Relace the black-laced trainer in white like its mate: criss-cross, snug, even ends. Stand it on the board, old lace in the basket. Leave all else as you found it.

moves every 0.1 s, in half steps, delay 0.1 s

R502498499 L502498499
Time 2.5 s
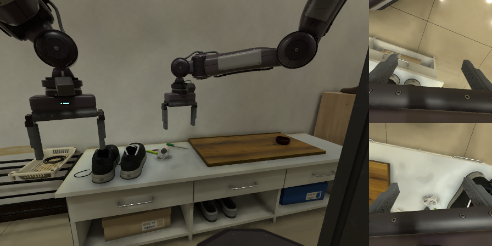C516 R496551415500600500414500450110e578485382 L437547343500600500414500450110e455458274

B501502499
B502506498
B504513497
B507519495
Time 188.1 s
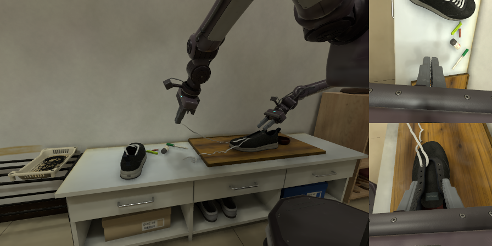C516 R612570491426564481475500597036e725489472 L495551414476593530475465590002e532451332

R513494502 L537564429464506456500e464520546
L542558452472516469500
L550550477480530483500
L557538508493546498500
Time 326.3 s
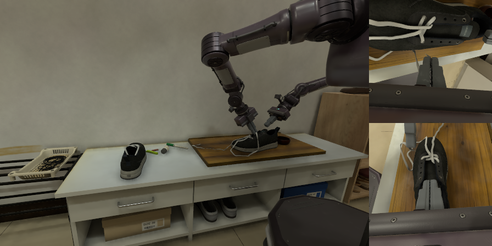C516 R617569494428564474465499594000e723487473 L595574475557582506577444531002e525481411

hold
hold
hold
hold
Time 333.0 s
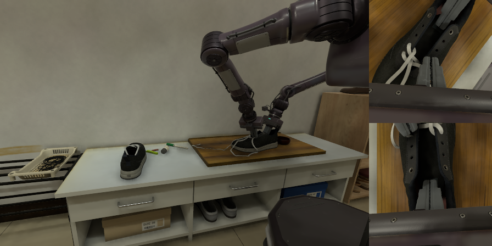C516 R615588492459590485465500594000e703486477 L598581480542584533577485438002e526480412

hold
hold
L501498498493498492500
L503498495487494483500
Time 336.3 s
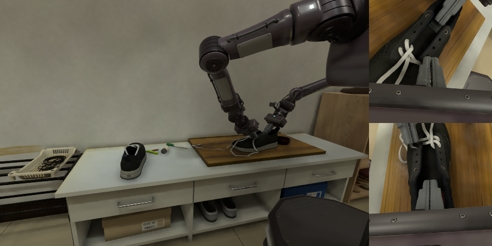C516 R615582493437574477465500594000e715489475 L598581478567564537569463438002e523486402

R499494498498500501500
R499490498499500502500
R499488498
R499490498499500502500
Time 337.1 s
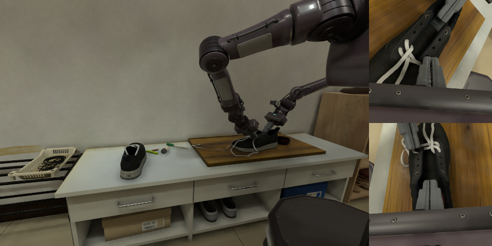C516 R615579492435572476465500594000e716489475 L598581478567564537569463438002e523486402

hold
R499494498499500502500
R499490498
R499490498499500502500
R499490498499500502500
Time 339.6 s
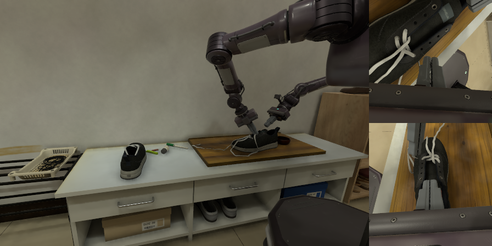C516 R617569493428564473465500594000e723487473 L598576477560580494574443465002e531478421

R499478498 L500478500
R495462497496500501507 L501458502504502499500
R490466495480496504500 L501460504515510494500
R485478492460490507509 L500472506525520486500
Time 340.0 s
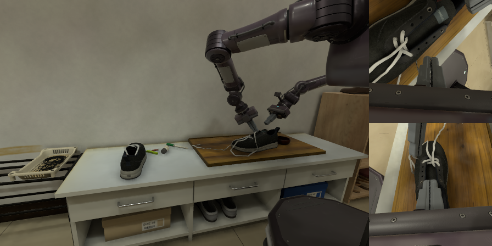C516 R616564493428563471464503593000e722485474 L598571477560580496573443462002e529475419

R481484491451488510500 L501480510532526482500
R478488490449488511504 L503484510538530480500
R478488490447486511500 L504484507540530480500
R479486492447486511504 L502484508540530480500
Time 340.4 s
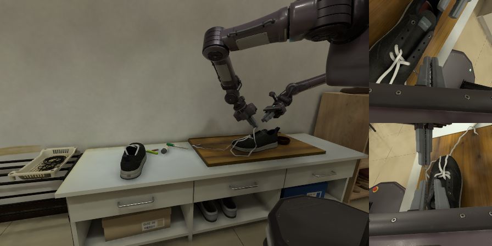C516 R612561491428541444455533583012e703489476 L599567479570571502554448434002e527475415

R479484494451488510500 L500486508538528480500
R482484495455490511500e394548464 L502486508536526481500
R491486496469492507500e430542466 L502484508538528480500
Re467522480 L502484506540530480500
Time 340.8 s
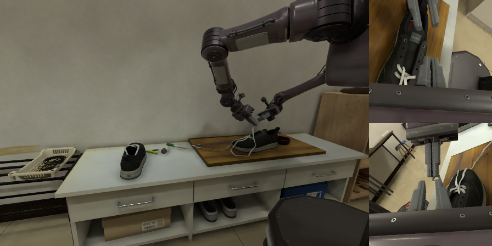C516 R607558490432513428445556562016e682497471 L599564482581559505531465412002e526477415

L502484506540530480500
R503498497 L504484507540528480500
L504484505540528480500
L500482506541530482500
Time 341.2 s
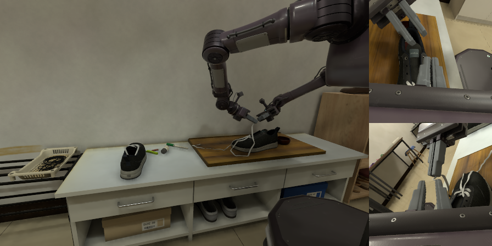C516 R607558490432511427444557560016e681497471 L599560483590544501506491401002e528478417

L501488504528522488500
L502494501511508495500
hold
hold
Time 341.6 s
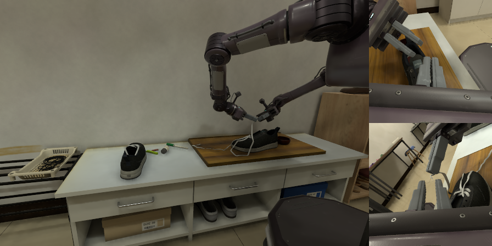C516 R607558491432511427444557560016e681497471 L599558484593537496493508401002e530479420

L501498498
hold
hold
R505496494
hold
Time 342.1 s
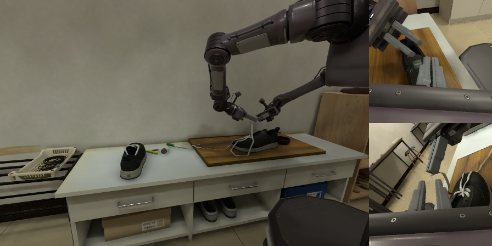C516 R607558490432511427444557560016e682497471 L599558484593537497493508401002e530479419

hold
hold
R508490491495504510500 L506488498500508500500
R514484490489510518500 L512480497500516500500
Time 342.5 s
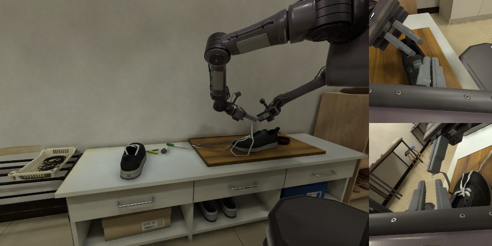C516 R607558490432510427444557560016e684497471 L599558484593537496492508401002e531478421

R518486491487512519500 L515476495500518500500
R516484489487510519497 L515476495500518500500
R515484487487510520500 L511476495500518500500
R514486490487510520500 L511476495500518500500
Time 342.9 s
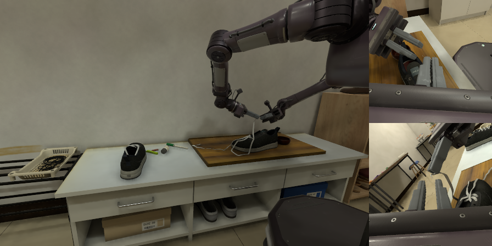C516 R610555488426492433441554559016e692502470 L602553483591537483479508403002e534474426

R511490495 L508484498
R503494495497502503500 L504496499501504502500
R493496492
R487496485 L499498498500500500500
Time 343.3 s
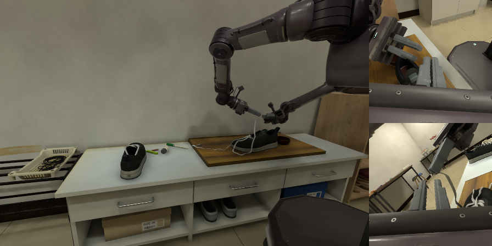C516 R611553487424483437439553559013e694504469 L603551483590537477472508404002e536472429

R486494481
R486494481
R485494484
R485494486 L502498499
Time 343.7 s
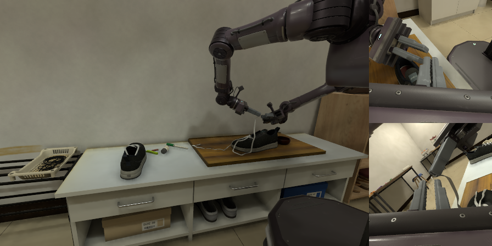C516 R608553484424483437439553559013e695504469 L602551483590537477472508404002e536472429

R491496490
hold
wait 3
L501498498
R499498498 L503498497
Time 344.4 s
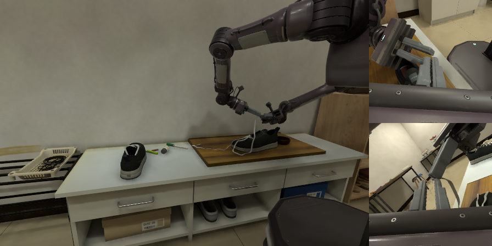C516 R606552483424484437439553559013e695504469 L603551483590537477472508404002e536472429

hold
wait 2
R502498499500500500497
R502498499500500500496
hold
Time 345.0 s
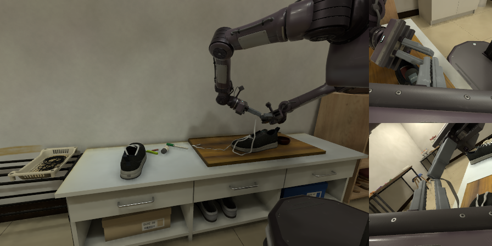C516 R606552483424484437439553559010e695504469 L603551483590537477472508404002e536472428

hold
R501496498501500502497
hold
R501498498
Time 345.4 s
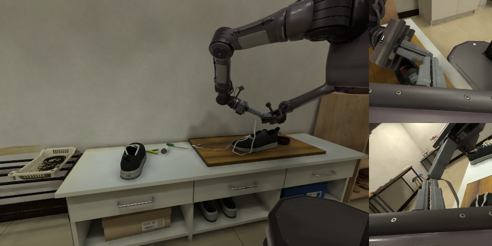C516 R606552483425483437439553559003e694504469 L603551483590537477472508404002e536472428

hold
hold
R501498498500500500496
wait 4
R501498498500500500505
hold
hold
hold
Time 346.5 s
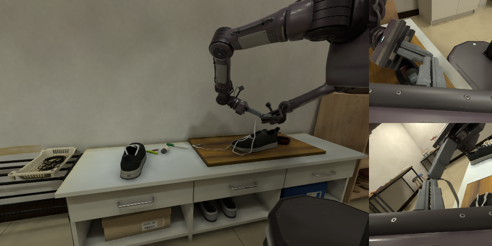C516 R606552483425483437439553559002e694504469 L603551483590537477472508404002e536472428

R502498499500500500505
hold
R501496498
hold
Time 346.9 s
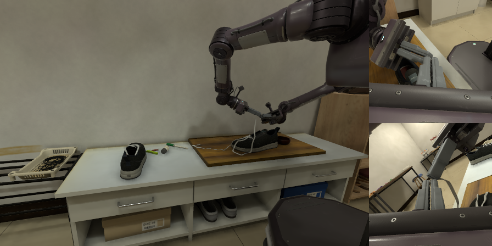C516 R606552483425483437439553559002e694504469 L603551483590537477472508404002e536472428

hold
R501498498513504494500 L499498498491498505500
R501498498524506491500 L499498498481494508500
R504498499526508488500 L499496498480492510500
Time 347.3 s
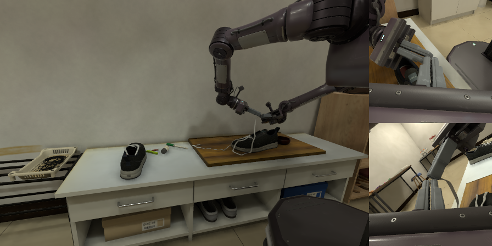C516 R606552483423489437441551563002e700502470 L602551483589538476474502404002e536472429

R501498498525508486500 L499498496481494512500
R502498499525508484500e540488503 L499498498481494512500
R502498499522508483500 L499498498481494514500
R503500497520510482500 L498496499484494515500
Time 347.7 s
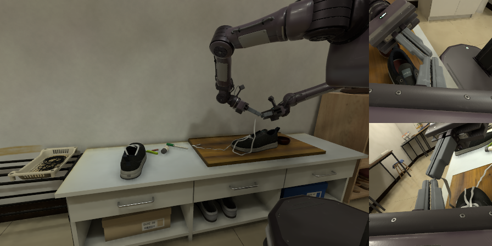C516 R606552483419510442451543576002e711500471 L602551483587542475479486403002e537470430

R501498498520510482500 L499496498484494515500
R501498498518510482500 L499498498486494517500
R502498499515510481500 L498498499487494519500
R502498499515512479500 L498498499489494520500
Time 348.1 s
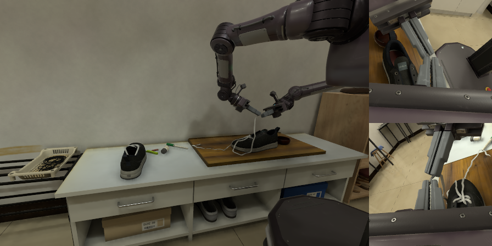C516 R606552482418529451463538585002e719498470 L602550483583549474486472405002e538467431

R502498501512512478500 L498498501491494519500
R502498499510512476500 L498498501492494521500
R502498499508514477500 L496498501492496523500
R504498499506514477500 L498496501494496523500
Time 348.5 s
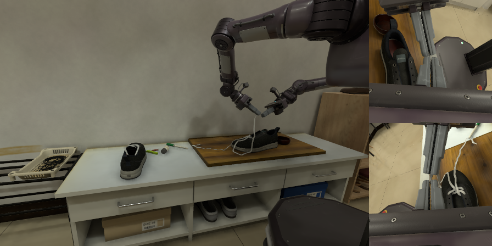C516 R606552483420547462478536591002e724495470 L601550483576560473496464407002e539462432

R504500499502514479500 L498496499498496521500
R504500499500508485500 L498498499500498513500
R504500499 L498500499499500504500
hold
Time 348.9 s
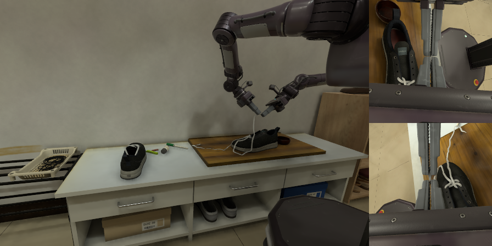C516 R606552483424557469490536593002e724494470 L601550483569568474502462408002e540459433

hold
R503500497499500490500
R503500497499502482500
R501498498500502479500
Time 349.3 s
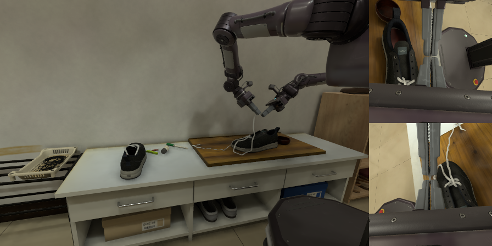C516 R606552483427561470492537593002e723492471 L601550483569568473502461408002e540459433

R501498498500502479500 L498498499
R501498498500502477500
R501498498498502480500
R502498499500500487500
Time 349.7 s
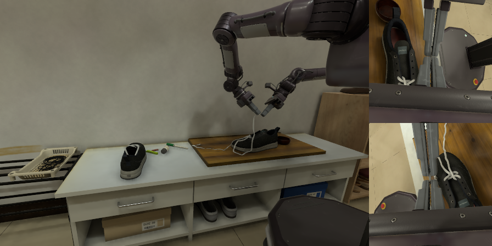C516 R606552483437572471500537593002e717488474 L601550483569568473502461408002e540459433

R503500497501500496500
hold
R503498497500500500510
R502498499
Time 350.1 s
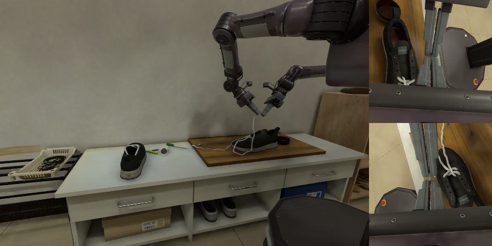C516 R606552482439574471501537593002e717488475 L601550483569568473502462408002e540459433

hold
hold
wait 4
R502496499
R509488502
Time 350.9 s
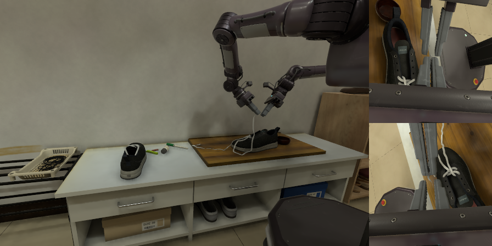C516 R606552483439574471501537593012e717488475 L601550483569568473502462408002e540459433

R516480506
R521480508
R520490511503496503497 L501500498498498501500
R520518517514486513500 L498506492487484506500
